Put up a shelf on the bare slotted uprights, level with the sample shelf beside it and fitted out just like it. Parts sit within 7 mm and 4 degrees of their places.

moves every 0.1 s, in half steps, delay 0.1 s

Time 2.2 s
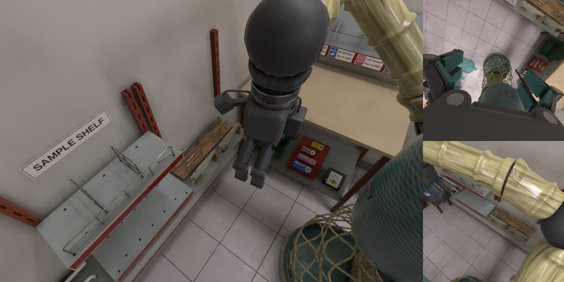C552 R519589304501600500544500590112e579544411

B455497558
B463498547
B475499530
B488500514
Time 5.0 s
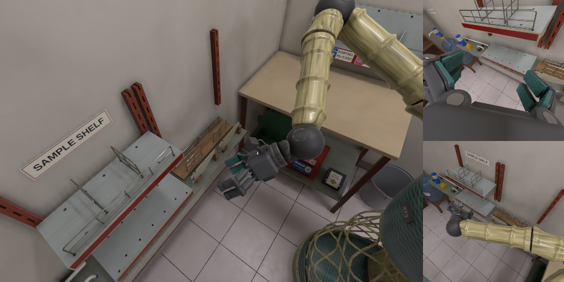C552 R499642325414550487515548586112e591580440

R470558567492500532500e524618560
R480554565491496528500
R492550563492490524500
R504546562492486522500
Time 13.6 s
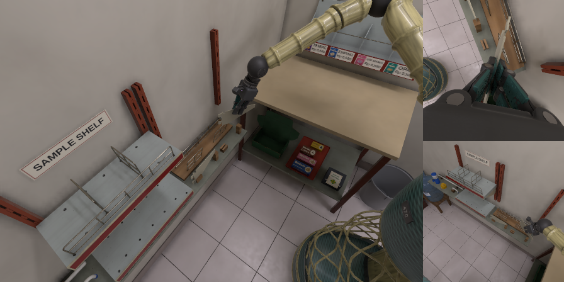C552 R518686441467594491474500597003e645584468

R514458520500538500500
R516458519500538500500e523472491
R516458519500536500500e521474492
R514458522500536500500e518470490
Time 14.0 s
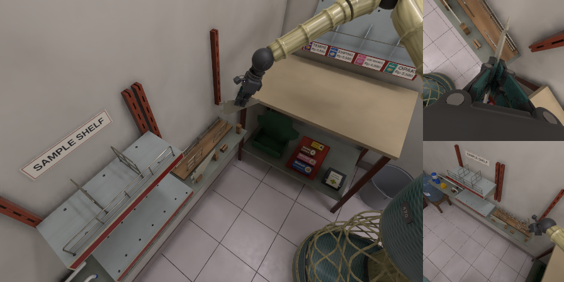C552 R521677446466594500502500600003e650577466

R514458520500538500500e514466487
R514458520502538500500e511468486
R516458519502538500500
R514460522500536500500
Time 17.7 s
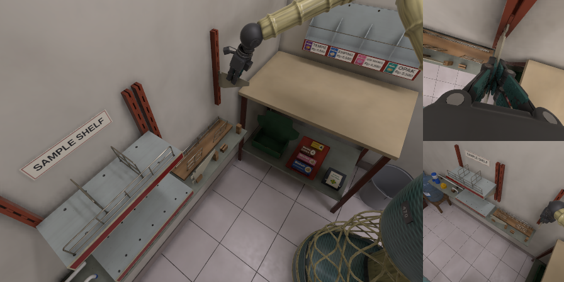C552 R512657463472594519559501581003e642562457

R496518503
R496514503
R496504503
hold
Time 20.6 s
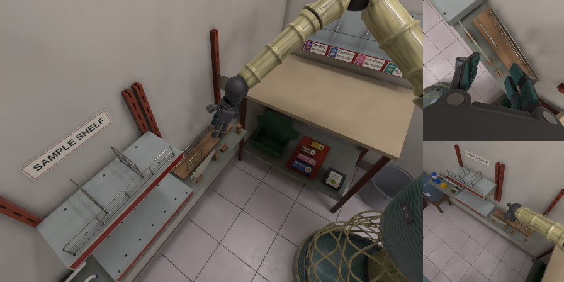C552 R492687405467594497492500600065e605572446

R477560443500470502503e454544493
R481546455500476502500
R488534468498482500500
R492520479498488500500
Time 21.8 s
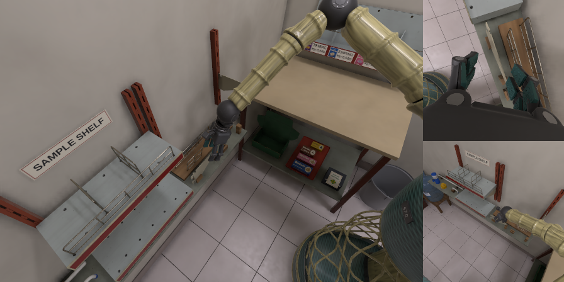C552 R486701392468594489468500595069e595581444

R494510501500484502490
R488518502500476500500
R484522501500470500492
R484526501500466500500e496558519
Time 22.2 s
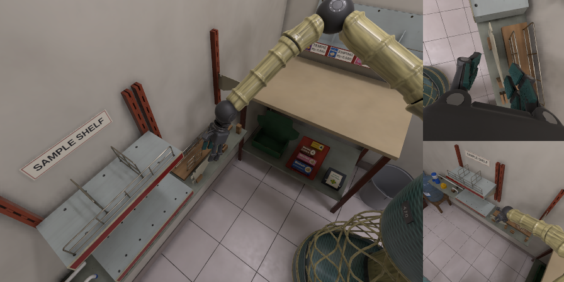C552 R484704392469594485456500590056e595585446

R484524503500466500493
R484526503500466500500
R482526502500466500492
R484528499500470500500
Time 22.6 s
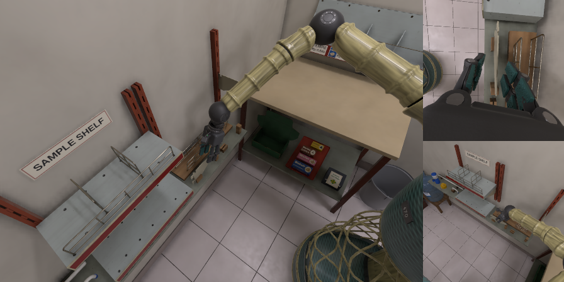C552 R481709393475594478434500575041e593597449

R485530497500474502500
R487534496500480502500
R486536493500486500500e483542495
R488536490500490500500e485538495
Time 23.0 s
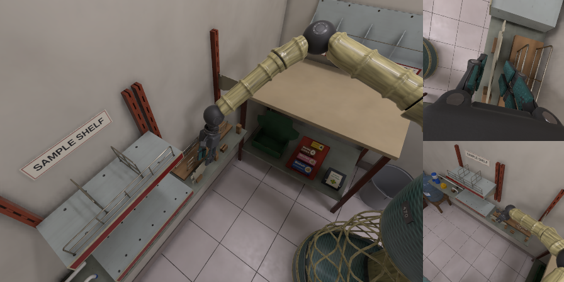C552 R477717392479594473421500562036e589608448

R492534491500494500500e486524493
R495524493
R497514494
R499508496
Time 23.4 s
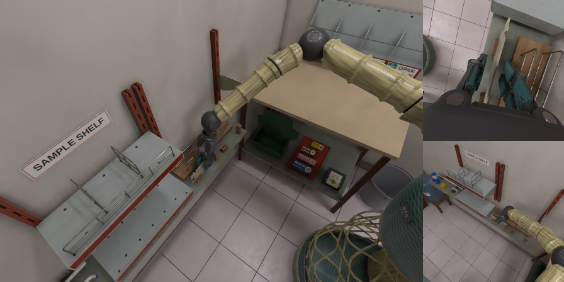C552 R476723391480594472420501559036e587612447

hold
R500500500
R500498500500500500464
hold
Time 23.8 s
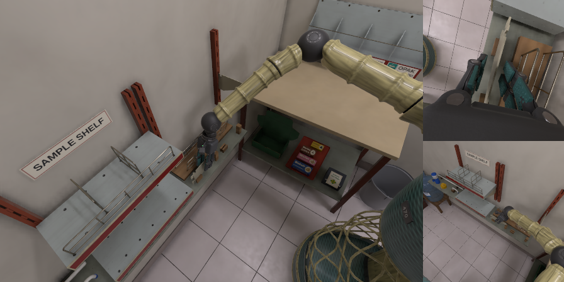C552 R476724390480594472420500559036e586612446

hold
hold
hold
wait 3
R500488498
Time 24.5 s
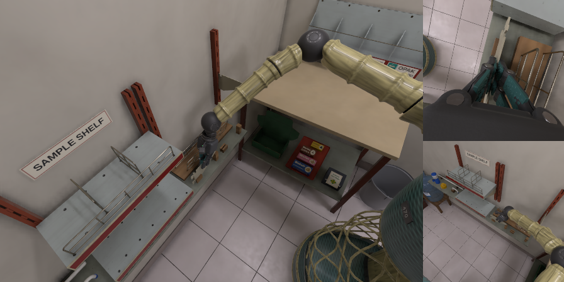C552 R476723390480594472420500559003e586612446

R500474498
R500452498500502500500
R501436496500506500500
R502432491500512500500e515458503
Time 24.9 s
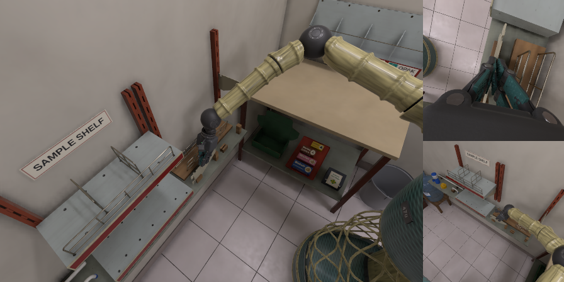C552 R476716390480594473420500560004e587609447

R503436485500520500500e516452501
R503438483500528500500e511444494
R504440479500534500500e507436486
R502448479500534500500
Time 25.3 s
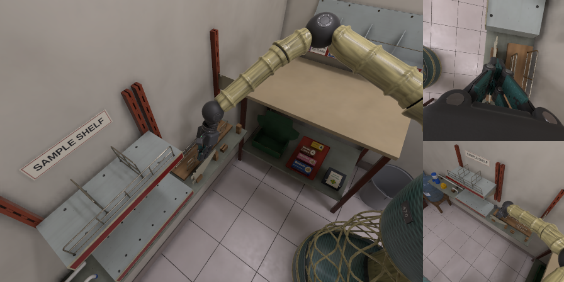C552 R476703387475594476432500573000e590598446

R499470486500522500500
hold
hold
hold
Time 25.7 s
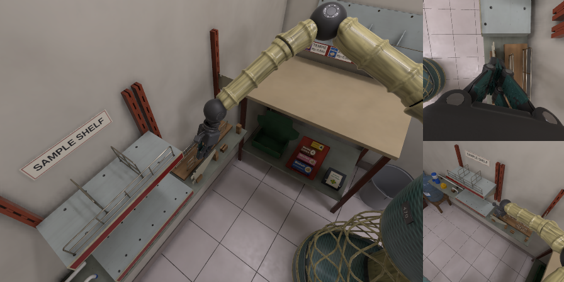C552 R476697385472594480442500581000e590590443

hold
R507500503500506500516
R514504509500512500540
R526508517500520500540
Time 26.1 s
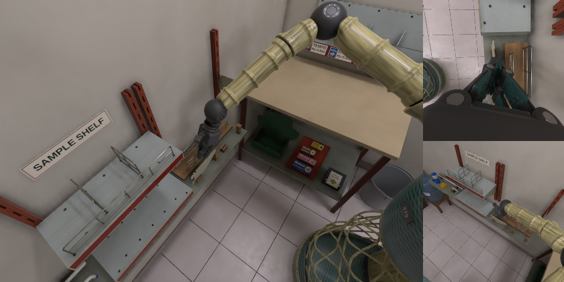C552 R477698386472594481444500583003e590589444

R535510524500528500540
R535508524500530500533
R528508519500526500500e515476501
R519506513500518500500
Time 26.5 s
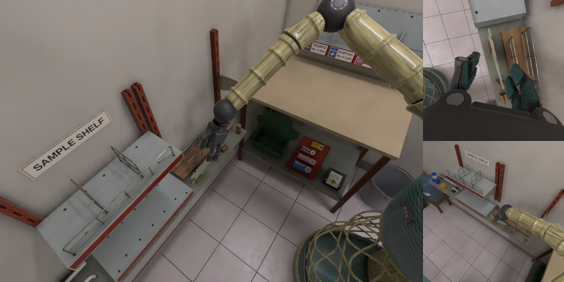C552 R484700391468594487462500592070e594583444

R512504508500510498500
hold
R502500500
hold
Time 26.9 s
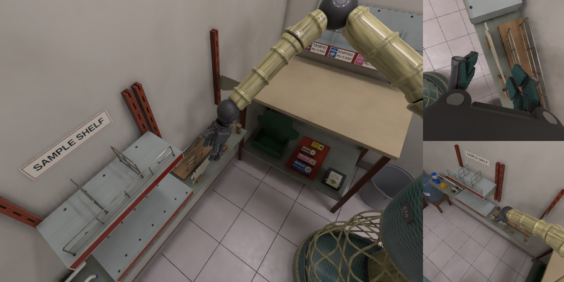C552 R486701392468594488468501595070e596581444

hold
R500500500
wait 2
R498504498500494502497
R494510499500486502489
R490518502502476500500
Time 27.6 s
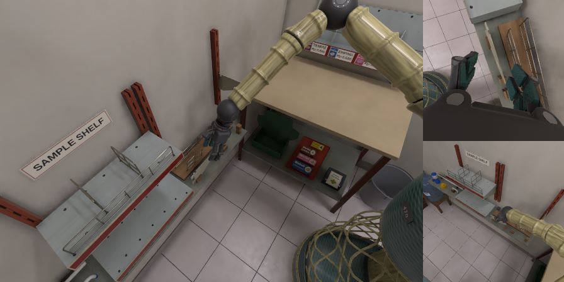C552 R486701392468594488466500594068e596582444

R486522501502470500493
R485526499500466500500
R484526501500466502493
R484526501500466502500e495556515
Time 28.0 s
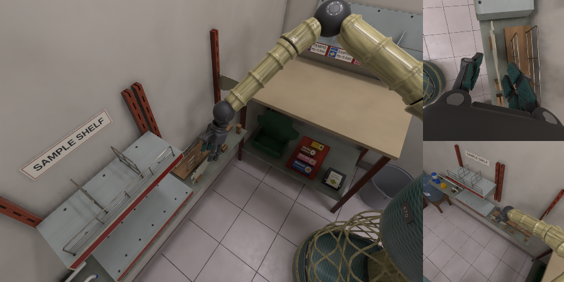C552 R483706392471594482447500585052e594590447

R485526499500466500492e492558512
R485528499500470500500
R485530497500474502500
R486534493500480502500
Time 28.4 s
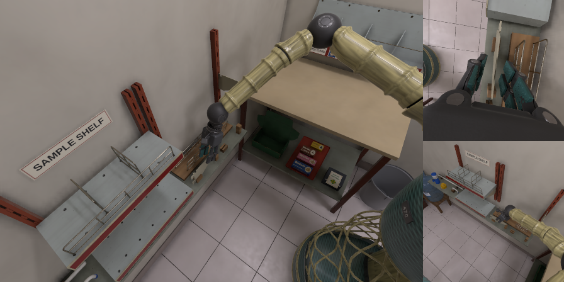C552 R480712393476594476428500570037e592601449

R488536492500484500500
R488536492500490500500
R492534491
R495524493500498502500
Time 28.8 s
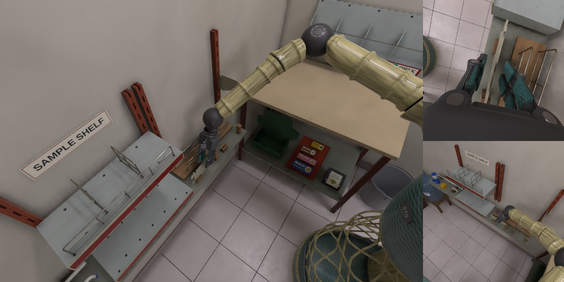C552 R477719391479594473420500560037e588609447

R497516494
R499508496
hold
hold
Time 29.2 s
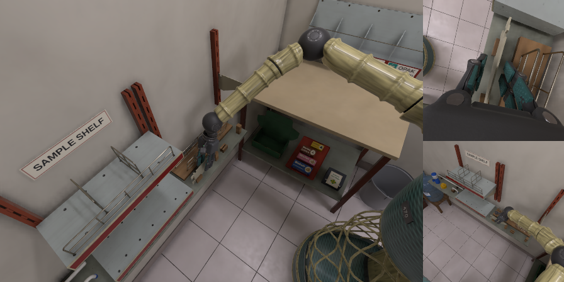C552 R476724390479594473419499559037e586611446

R500498500500500500463
hold
hold
hold
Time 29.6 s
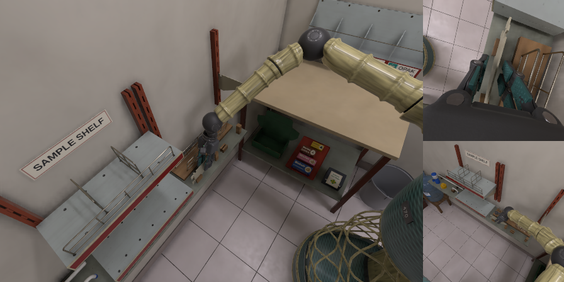C552 R476723390479594472419499559020e586611446

hold
hold
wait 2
R500488498e502498502
R502472498e507492505
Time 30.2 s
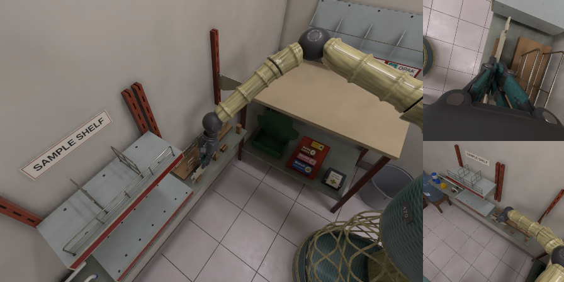C552 R476723390478594473420499559003e586611446

R501450496500502500500e509478504
R501436496500506500500e513464504
R502430491500514500500e512454500
R502432487500520498500
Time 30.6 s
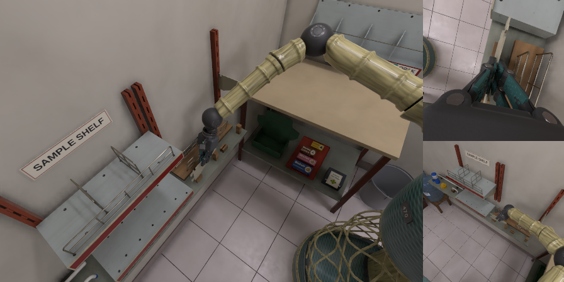C552 R476713390478594474421499562003e589603447

R502436481500528498500
R502438479500534498500
R500442478498536500500
R496446480498536500500e500444478
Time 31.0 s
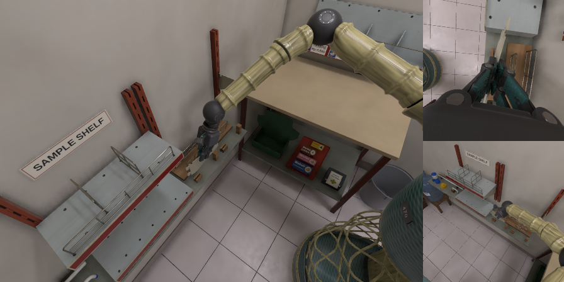C552 R477700386473594479437500578003e590590443

R493452483500538500500e497444472
R491456483500538498500
R491458483500536500500
R489458484500536500500
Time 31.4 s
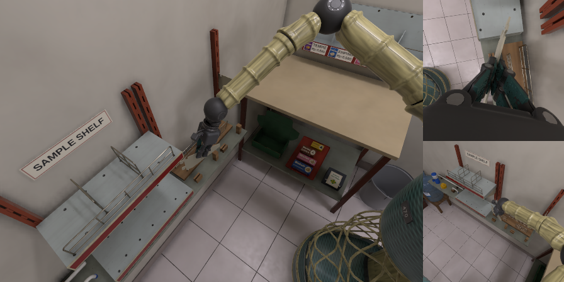C552 R475691383469594485458500591003e589581439

R489458484500538500500
R489458484500538500500e489448453
R489458486500538500500e491452455
R489458486500536500500e491454453
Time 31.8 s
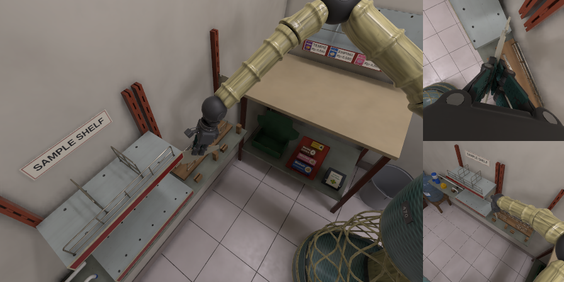C552 R473682380466594495485500599003e587569429

R489458486500536500500e490454449
R491458483500538500500e490456447
R491458483500538500500e490458447
R489458486500538500500e489460445
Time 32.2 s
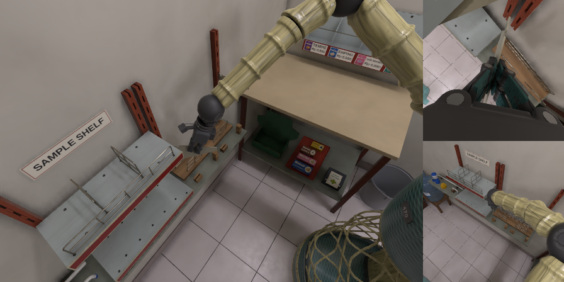C552 R470674377466594504513500599003e585559418

R489460486500538500500e490466447
R489458484500536500500e492468447
R487462488502534500500e490474451
R484462493502530500500
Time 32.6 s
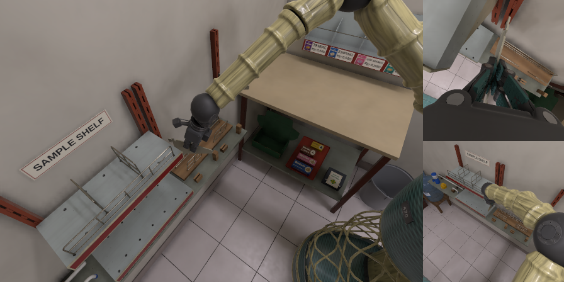C552 R468665374469594513540501592003e583551407

R481470498500524500500
R479476506500520502500
R478484511500512502500
R478488511500506500500
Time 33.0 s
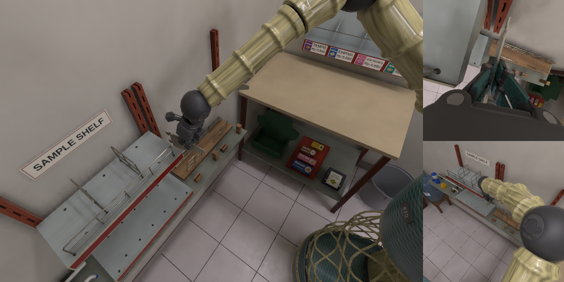C552 R464659374472594519557500582003e581549400

R483494509
R489496508
R496496503500500502500
R500496500
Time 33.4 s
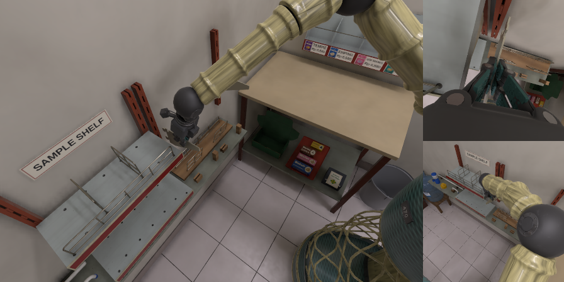C552 R460658376473594520559500581003e579550399

hold
hold
hold
R495498497
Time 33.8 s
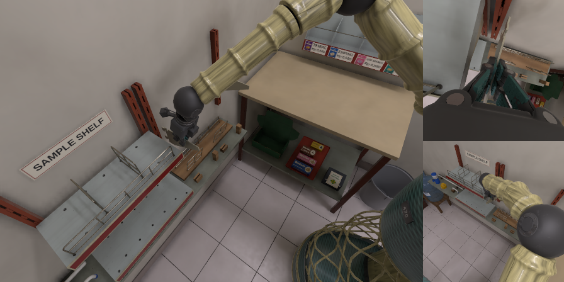C552 R460658376472594520559500581003e579550399

R491496494
R486496491
R484496491e489512498
R485498495
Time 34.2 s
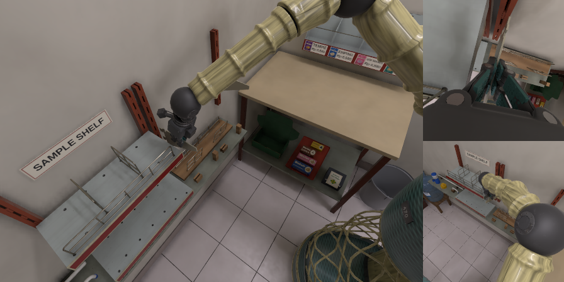C552 R458657375473594520559500581003e578551398

R486498501
R487498505
R487496507
R487498509
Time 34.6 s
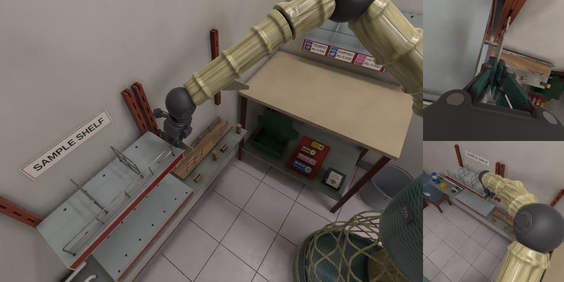C552 R454657375473594520559500581003e576554398

R487498509
R489498506
R493498505
R496498503
